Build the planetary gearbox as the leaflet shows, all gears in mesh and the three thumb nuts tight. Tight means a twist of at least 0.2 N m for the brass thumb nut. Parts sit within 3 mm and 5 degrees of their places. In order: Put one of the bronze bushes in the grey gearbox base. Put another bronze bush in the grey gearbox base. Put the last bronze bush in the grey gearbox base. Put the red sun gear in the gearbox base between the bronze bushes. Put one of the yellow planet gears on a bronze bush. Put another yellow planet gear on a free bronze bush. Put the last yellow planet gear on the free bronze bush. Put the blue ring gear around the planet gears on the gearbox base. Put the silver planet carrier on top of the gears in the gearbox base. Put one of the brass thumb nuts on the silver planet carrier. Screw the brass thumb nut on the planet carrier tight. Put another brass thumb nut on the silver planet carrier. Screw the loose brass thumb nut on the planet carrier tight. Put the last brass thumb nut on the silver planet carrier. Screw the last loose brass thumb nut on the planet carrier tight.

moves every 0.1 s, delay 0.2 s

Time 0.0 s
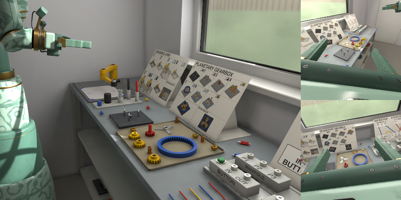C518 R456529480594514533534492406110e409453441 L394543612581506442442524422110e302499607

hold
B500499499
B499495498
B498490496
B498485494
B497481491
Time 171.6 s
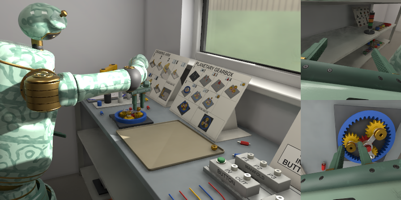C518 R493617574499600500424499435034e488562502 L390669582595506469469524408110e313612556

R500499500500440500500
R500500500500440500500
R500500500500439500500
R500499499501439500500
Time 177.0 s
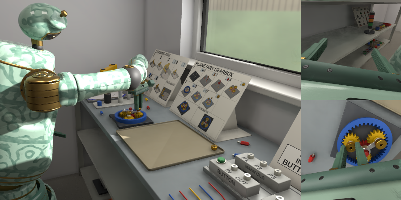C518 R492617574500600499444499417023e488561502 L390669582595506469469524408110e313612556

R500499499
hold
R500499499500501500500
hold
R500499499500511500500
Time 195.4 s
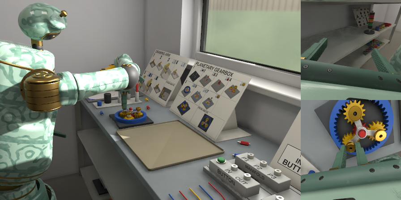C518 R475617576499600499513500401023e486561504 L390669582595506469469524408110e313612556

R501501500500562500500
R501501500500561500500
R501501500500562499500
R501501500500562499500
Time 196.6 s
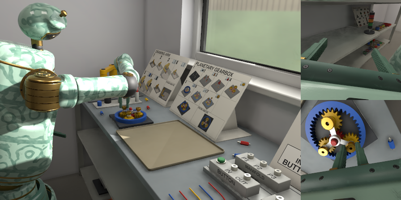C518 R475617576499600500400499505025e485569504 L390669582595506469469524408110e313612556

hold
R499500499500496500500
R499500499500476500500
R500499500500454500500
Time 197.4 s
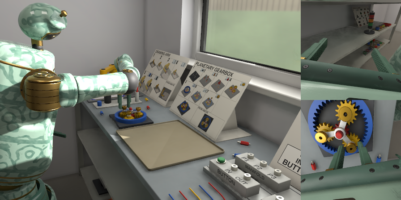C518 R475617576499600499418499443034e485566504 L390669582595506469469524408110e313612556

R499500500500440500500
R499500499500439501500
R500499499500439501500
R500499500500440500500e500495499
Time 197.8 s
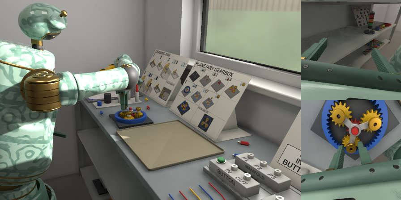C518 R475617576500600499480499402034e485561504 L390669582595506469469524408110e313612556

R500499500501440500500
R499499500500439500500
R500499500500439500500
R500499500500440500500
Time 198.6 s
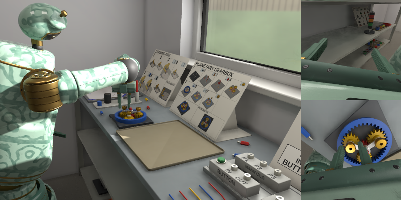C518 R475617576499600499600501508034e485555505 L390669582595506469469524408110e313612556

R499499500500439500500
R500499500500440500500
R500499500500439501500e500499500
R500500499500440501500
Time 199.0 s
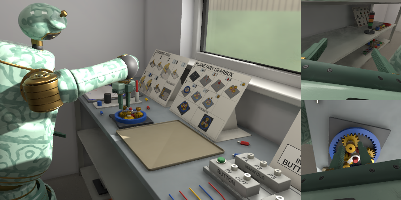C518 R475617576500600499566501575034e484552505 L390669582595506469469524408110e313612556

R500500499500440500500
R499499500500444500500
R499499500500463500500
hold
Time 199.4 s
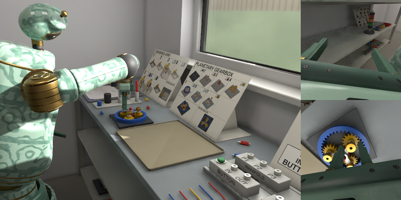C518 R475617576500600500475500597034e485551505 L390669582595506469469524408110e313612556

hold
hold
R499499500500500500467
hold
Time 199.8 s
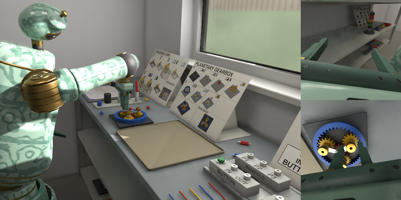C518 R475617576500600500454500589034e484550505 L390669582595506469469524408110e313612556

hold
hold
R500500500500504500500
R500500500500524500500
R500500500500546500500
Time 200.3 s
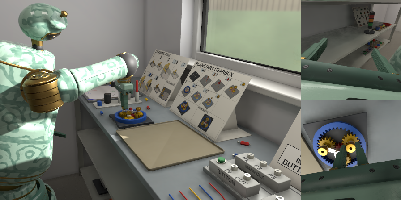C518 R475617576500600500454500589023e484550505 L390669582595506469469524408110e313612556

R500500500500558500500
R500500500500561500500
R500500500500561500500
R500500500500560500500e502507499
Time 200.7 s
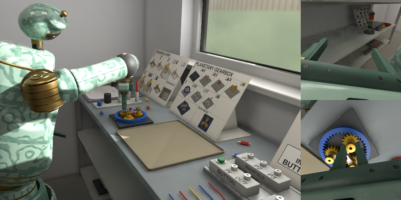C518 R475617576499600499507501600023e484551505 L390669582595506469469524408110e313612556

R500500500500560499500
R500500500500561499500
R500500500500561500500
R500500500501560500500
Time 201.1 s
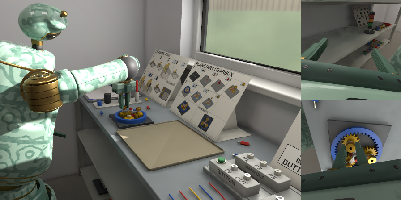C518 R475617576499600499581501559023e485553505 L390669582595506469469524408110e313612556

R500500500500560499500
R500500500500560499500e500509500
R501500500500561499500
R501500500500561500500
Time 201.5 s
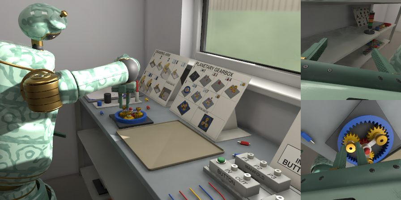C518 R475617576499600499597501476023e485555504 L390669582595506469469524408110e313612556

R501500500500561500500
R501500500500561499500
R501500500500560499500
R501500500500561499500
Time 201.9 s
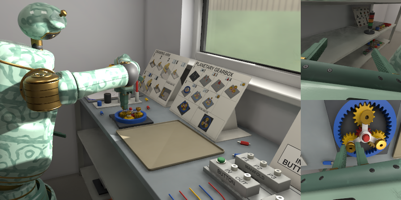C518 R475617576499600499543500410023e485559504 L390669582595506469469524408110e313612556

R501500500500561499500e500512500
R501500499500560500500
R501500499500560500500
R501500499500561500500
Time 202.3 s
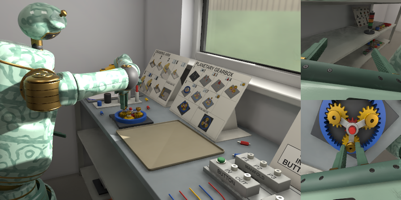C518 R475617576500600499458499409023e485562504 L390669582595506469469524408110e313612556

R501500499500561499500
R501500499500556500500
R501500499500536500500
hold
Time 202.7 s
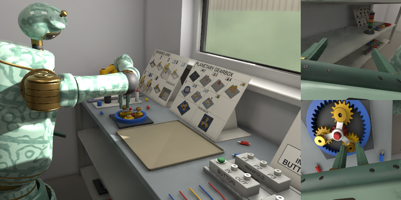C518 R475617576500600500404499474023e485567504 L390669582595506469469524408110e313612556

hold
hold
R500499499500500500515
R500499499500500500511
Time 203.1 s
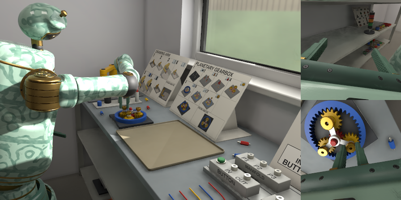C518 R475617576499600500400499505023e485568504 L390669582595506469469524408110e313612556

hold
hold
R500500500500487500500
R500500500500464500500
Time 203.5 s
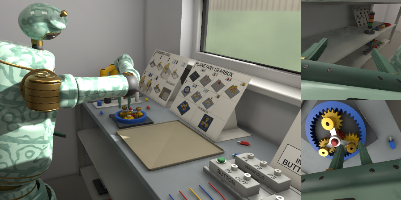C518 R475617576499600500400499506034e485568504 L390669582595506469469524408110e313612556

R500500500500446500500
R500499500500440500500
R500499499500439500500
R500499499500440500500e501493500
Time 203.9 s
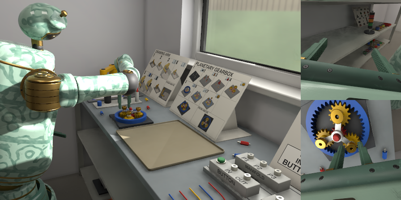C518 R475617576499600500407499463034e485566504 L390669582595506469469524408110e313612556

R500499500500440500500
R499499500500439500500
R499499500500439500500
R500499499500439500500
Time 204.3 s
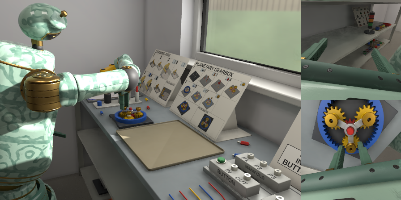C518 R475617576499600499469499405034e486562504 L390669582595506469469524408110e313612556

R500499500500440501500
R500499500500439501500
R499500500500439500500
R500499500501440500500
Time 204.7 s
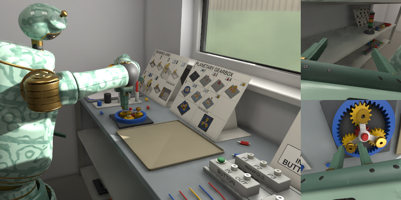C518 R475617576500600499553499415034e485558504 L390669582595506469469524408110e313612556

R500499500501440501500
R500499499500439500500
R499499500500440500500e499497501
R499500500500440500500
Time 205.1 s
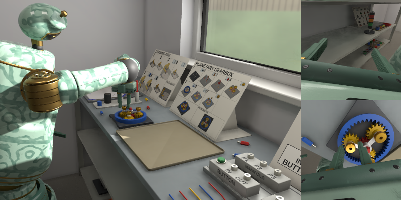C518 R475617576499600500599501487034e485555504 L390669582595506469469524408110e313612556

R500500500500439500500
R500499500500439500500
R500499499500440500500
R500499500500440500500
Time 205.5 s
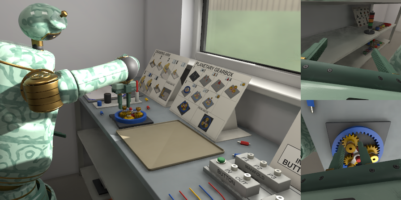C518 R475617576500600500574500568034e485553505 L390669582595506469469524408110e313612556

R500499499499440500500
R499499500499439500500
R499500500500453501500
R500500500500476501500
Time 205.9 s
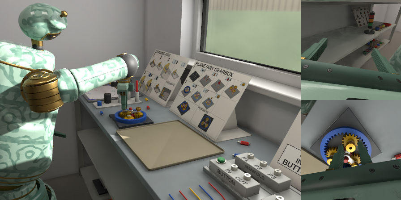C518 R475617576500600500495500600034e484550505 L390669582595506469469524408110e313612556

hold
hold
hold
R500499499500500500467
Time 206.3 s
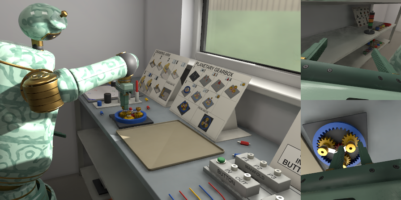C518 R475617576499600499454500589034e484550505 L390669582595506469469524408110e313612556

hold
hold
hold
R500499500500513500500
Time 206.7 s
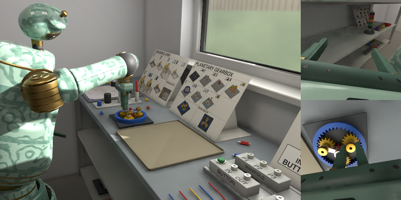C518 R475617576499600499454500589023e484550505 L390669582595506469469524408110e313612556

R500499500500536499500
R500499500500554499500e501506500
R500499500500560500500
R500499500501561500500
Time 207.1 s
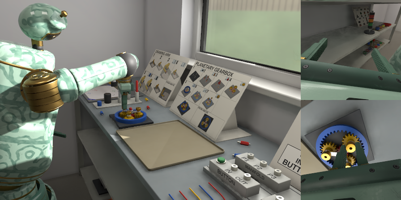C518 R475617576500600499485501599023e484550505 L390669582595506469469524408110e313612556

R500499500500560500500
R500499500500561500500
R500499500500560499500
R500499500500561499500
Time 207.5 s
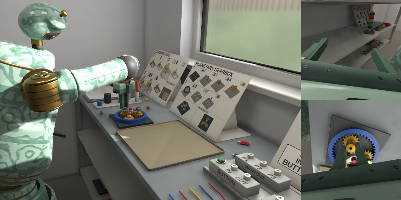C518 R475617576499600499566501575023e485552505 L390669582595506469469524408110e313612556

R500499500500560499500
R500499500501560499500
R500499500501561499500e502508500
R501499500500561499500
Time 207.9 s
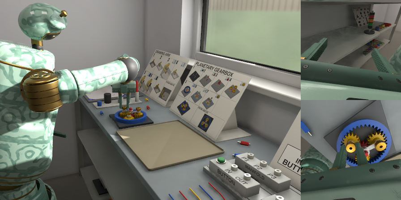C518 R475617576499600499600501497023e485554505 L390669582595506469469524408110e313612556

R501499500500560500500
R501499500500560500500
R501499500500560499500
R501499500500561499500e500510501
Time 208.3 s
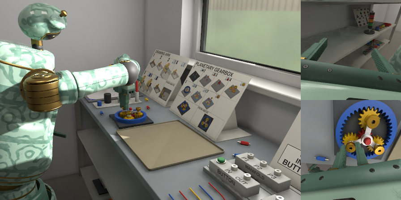C518 R475617576499600499562500421023e485557504 L390669582595506469469524408110e313612556

R501499500500561499500
R501499500500561499500
R501499500500560500500
R501499499500560500500
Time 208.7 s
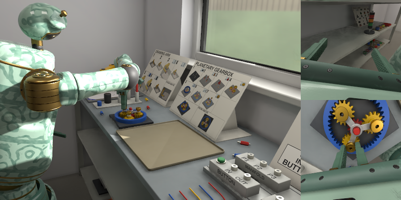C518 R475617576499600499479499402023e486561504 L390669582595506469469524408110e313612556

R501499499500560499500
R501499499500561499500
R501499499500561500500
R501499499500548500500
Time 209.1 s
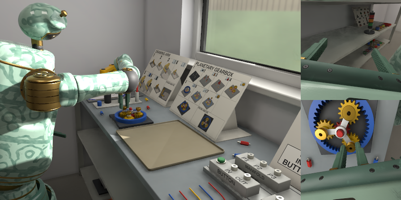C518 R475617576500600499412499453023e485564504 L390669582595506469469523408110e313612556

R501499499500524500500
hold
hold
R500499499500500500515
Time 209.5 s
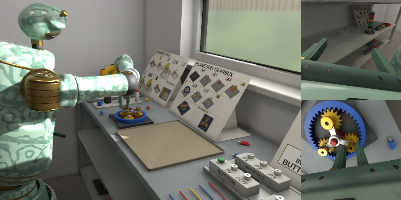C518 R475617576499600499400499506023e485567504 L390669582595506469469524408110e313612556

R500499499500500500511
hold
hold
R500500500500495500500
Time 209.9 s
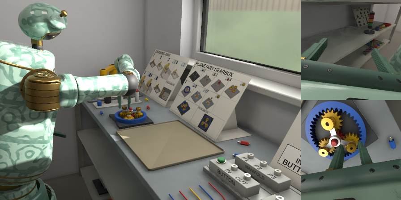C518 R475617576499600500400499506034e485567504 L390669582595506469469524408110e313612556

R500500500500475500500e500499500
R500499500500453500500
R499499500500442500500
R499499499500440500500
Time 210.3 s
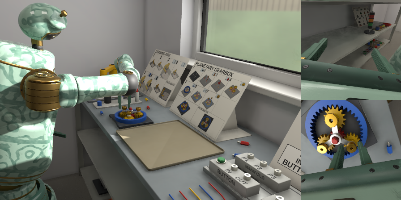C518 R475617576499600499401499483034e485567504 L390669582595506469469524408110e313612556

R500499499500440500500
R500500499500440500500
R500499500500440500500
R500499500500439500500
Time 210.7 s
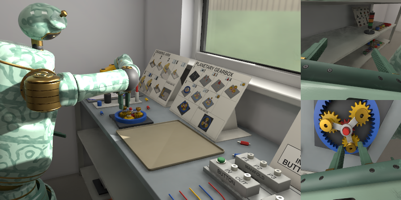C518 R475617576500600499449499414034e486563504 L390669582595506469469524408110e313612556

R500499500500439500500
R499500500500440501500
R499499500500440501500e500496500
R500499500500440500500
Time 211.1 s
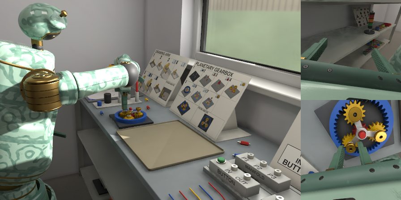C518 R475617576500600499534499406034e485558504 L390669582595506469469524408110e313612556

R501499500500439500500
R500499500500439500500
R499499500500439501500
R499500499500440501500
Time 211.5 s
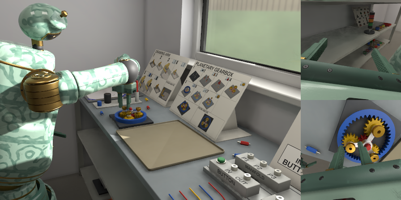C518 R475617576500600499594500466034e485556505 L390669582595506469469524408110e313612556

R500500499500440500500
R500499499500439500500
R499499500500439500500
R499499500500439501500
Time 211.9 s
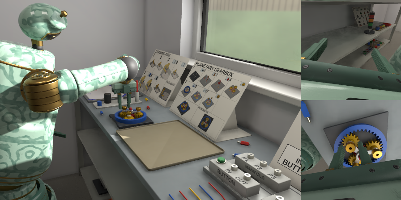C518 R475617576500600499587500549034e485553505 L390669582595506469469524408110e313612556

R500499500500439501500
R500499500500440500500
R500500500500440500500
R500500499500444500500e500500500
